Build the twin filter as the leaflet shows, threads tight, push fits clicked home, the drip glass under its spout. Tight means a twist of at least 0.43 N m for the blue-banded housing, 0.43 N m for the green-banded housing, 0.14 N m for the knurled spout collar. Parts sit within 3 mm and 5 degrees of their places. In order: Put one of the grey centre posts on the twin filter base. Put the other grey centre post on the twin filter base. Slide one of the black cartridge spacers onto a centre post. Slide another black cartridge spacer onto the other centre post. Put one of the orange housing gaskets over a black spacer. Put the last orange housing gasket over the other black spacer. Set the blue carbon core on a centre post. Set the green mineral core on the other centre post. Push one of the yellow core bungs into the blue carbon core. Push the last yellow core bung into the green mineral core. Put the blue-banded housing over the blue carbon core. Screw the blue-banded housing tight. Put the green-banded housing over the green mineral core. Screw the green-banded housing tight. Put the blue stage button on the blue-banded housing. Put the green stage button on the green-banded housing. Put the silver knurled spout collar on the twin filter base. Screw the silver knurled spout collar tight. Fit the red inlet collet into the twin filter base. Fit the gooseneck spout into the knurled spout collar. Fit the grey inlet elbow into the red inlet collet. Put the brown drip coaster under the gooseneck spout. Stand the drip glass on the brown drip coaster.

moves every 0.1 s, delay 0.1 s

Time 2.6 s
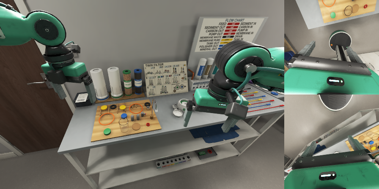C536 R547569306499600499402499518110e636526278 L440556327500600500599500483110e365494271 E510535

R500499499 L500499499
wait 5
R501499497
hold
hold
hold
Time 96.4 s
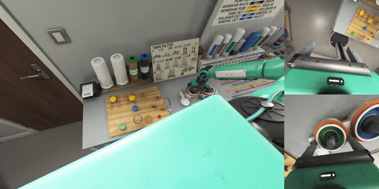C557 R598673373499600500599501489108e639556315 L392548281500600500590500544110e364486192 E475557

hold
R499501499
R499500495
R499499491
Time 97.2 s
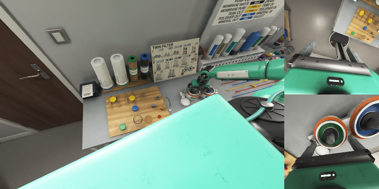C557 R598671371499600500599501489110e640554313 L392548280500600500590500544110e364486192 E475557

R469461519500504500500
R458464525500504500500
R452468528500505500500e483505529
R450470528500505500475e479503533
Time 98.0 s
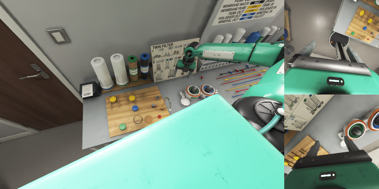C557 R566643390499600500597501476085e629555328 L392548280500600500590500544110e365486192 E475557

R451464521500506500500
R451463520500506500500
R450464520500505500500e461491532
R448465520500505500500
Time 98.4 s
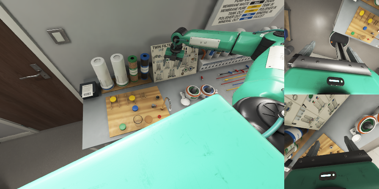C557 R547630398500600500595500469085e617554341 L393548280500600500590500544110e365486192 E475557

R447470521500505500500
R446476521501505500500
R446483522501505500500
R450490521500505500500
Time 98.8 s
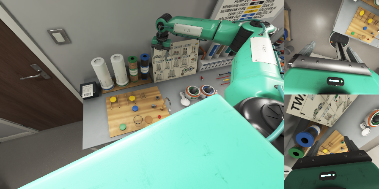C557 R523617408500600500592500461085e599552353 L393549280500600500590500544110e365486191 E475557

R460496517
R472500512501502500500
R485504506
R493506503
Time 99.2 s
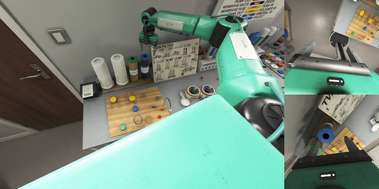C557 R505615416500600500590500456085e581552360 L393549280500600500590500544110e365486191 E475557

R498507501
R499505500
R500502499
R501500499
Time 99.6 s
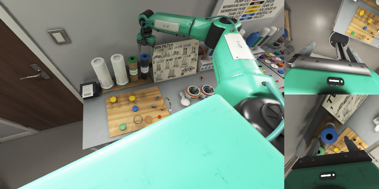C557 R503617417500600500590500456085e578553361 L393549280500600500590500544110e365487191 E475557

hold
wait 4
R501499499
hold
hold
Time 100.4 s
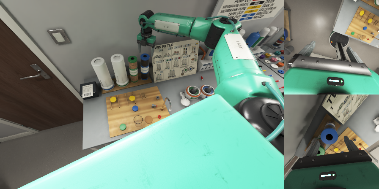C557 R503618417500600500590500456085e579553361 L393549280500600500590500544110e365487191 E475557

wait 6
R498503502
R495507505
R496515504
R499520501
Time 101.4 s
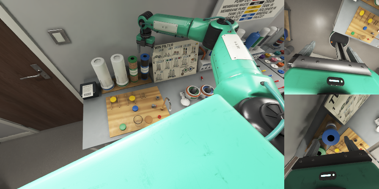C557 R502620419500600500590500456085e577554361 L393549280500600500590500544110e365487191 E475557

R501524499e494509501
R501523499e494508501
R501519499
R501514498
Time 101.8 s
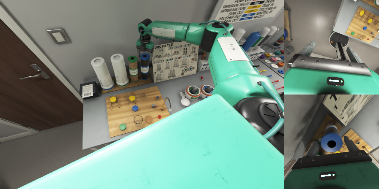C557 R502629419500600500590500456085e575557361 L393549280500600500590500544110e365486191 E475557

R500508499
R500503499500500500460
R501499499500500500460
R501498499500501500460
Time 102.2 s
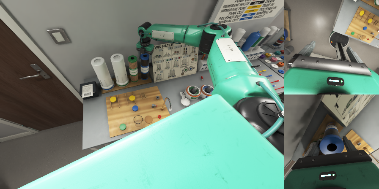C557 R502633419500600500590500456068e574559361 L393548280500600500590500544110e365486191 E475557

R501498499500501500490
R501497499500500500490
R501491499500500500490
R502483497
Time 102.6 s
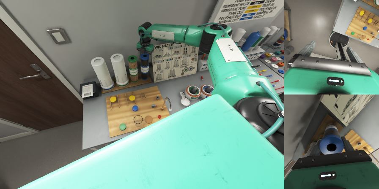C557 R502633419500600500589500455067e575559361 L393549280500600500590500544110e365486191 E475557

R506474487
R513469474
R525470461
R536475453
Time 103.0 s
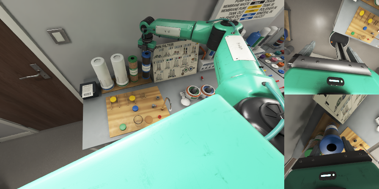C557 R506622412500600500589500455067e581555359 L393549280500600500590500544110e365486191 E475557

R545480452
R551483457
R557486466e554493468
R561488474e551494465
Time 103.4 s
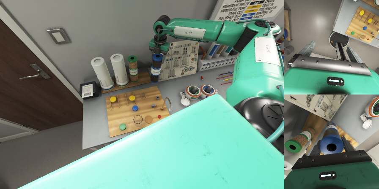C557 R525615394500600500589500455067e604551350 L393548280500600500590500544110e365486191 E475557

R564489483e547497462
R566490489e543499460
R567491494e538499460
R567492496
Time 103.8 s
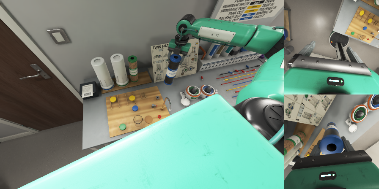C557 R551611389500600500589500455067e624550334 L393548280500600500590500544110e364486191 E475557

R567492497
R567493497
R566494496
R566495493
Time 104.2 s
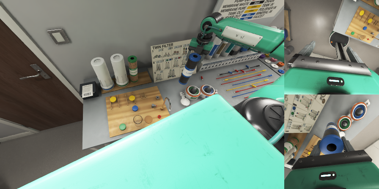C557 R580609388500600500589500455067e638550317 L392549280500600500590500544110e364486192 E475557

R565495489
R565496486e516503463
R562497484500500500500e513505465 Le500502501
R557497482e510504468
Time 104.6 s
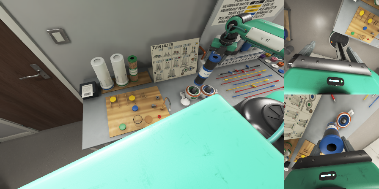C557 R608608384500600500589500455067e646549300 L392548280500600500590500544110e364486192 E475557

R545498484e508502473
R532499487
R521499491
R514499493
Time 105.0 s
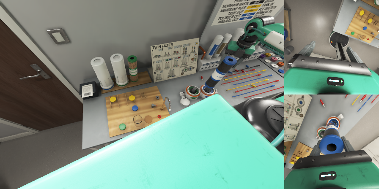C557 R625608379500600500589501455067e649551289 L392548281500600500590500544110e364486192 E475557

R507502495
R502505497
R499504499
R499501499
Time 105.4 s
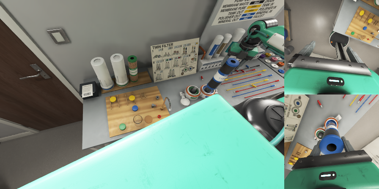C557 R629611378500600500589500455067e650551286 L392548281500600500590500544110e364486192 E475557

R499499498
R499498498
hold
hold
hold
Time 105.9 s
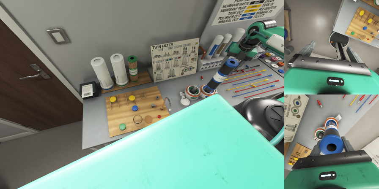C557 R628611378500600500589500455067e650551286 L392548281500600500590500544110e364486192 E475557

hold
R498497498
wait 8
R500499500
R500501502
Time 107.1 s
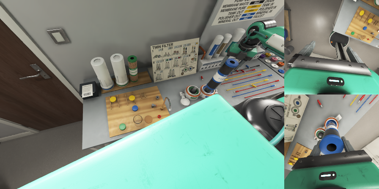C557 R628611378500600500589500455067e650551286 L392548281500600500590500544110e364486192 E475557

R500502501
R499503499
R499509498
R499515498
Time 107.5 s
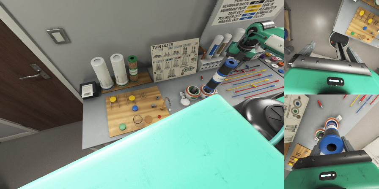C557 R628613379500600500589500455067e650551287 L392548281500600500590500544110e364486192 E475557

R500518498
R500516498
R499510498
hold
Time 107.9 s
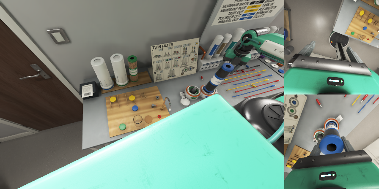C557 R628621379500600500589500455067e649550288 L392548281500600500590500544110e364486192 E475557

hold
hold
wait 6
R500498498
R500499498
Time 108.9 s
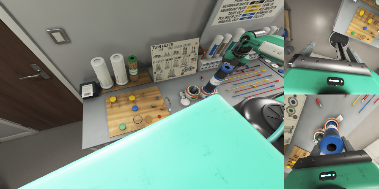C557 R628622379500600500589500455067e649550288 L392548281500600500590500544110e364486192 E475557

R500501498
R499503499500500500514
hold
hold
